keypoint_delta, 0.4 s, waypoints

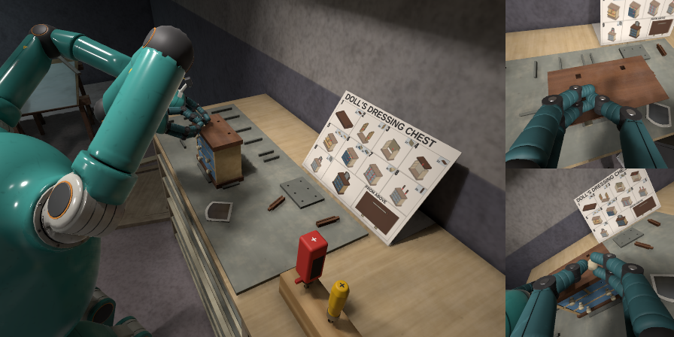R -164 447 814, 87 34 35, 19 41 -89, 3, tips 0 -10 145, 12 9 147, -12 12 146. L -160 492 921, 71 69 14, 20 0 -98, 0, tips 0 3 143, 12 -1 145, -12 2 144. Base. Camera 689, 0 60 80, 100 0 0

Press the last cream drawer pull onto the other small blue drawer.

R475619500507451507513433513t500505498i500494498m500496498 L500502500501500496499500505t500487493i500511494m500509495 B500500500
